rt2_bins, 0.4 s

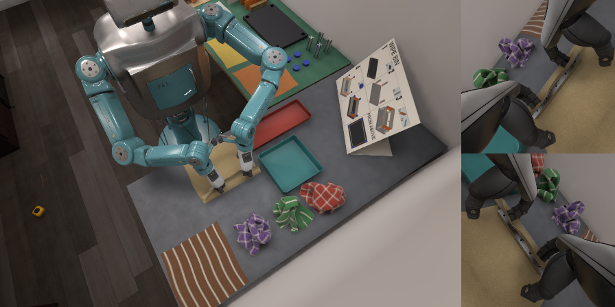R 545 -51 813, -35 -8 -93, 92 19 -35, 60, tips 15 9 124, 21 84 125, 4 84 125. L 548 90 813, -35 8 -93, -91 20 36, 60, tips 15 -9 124, 21 -84 125, 4 -84 125. Base. Camera 912 -132 1781, -40 19 -90, 51 86 -5

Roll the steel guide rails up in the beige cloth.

0 114 128 127 128 128 128 96 128 128 128 128 128 128 128 128 128 113 127 127 128 128 128 95 128 128 128 128 128 128 128 128 128 128 128 128
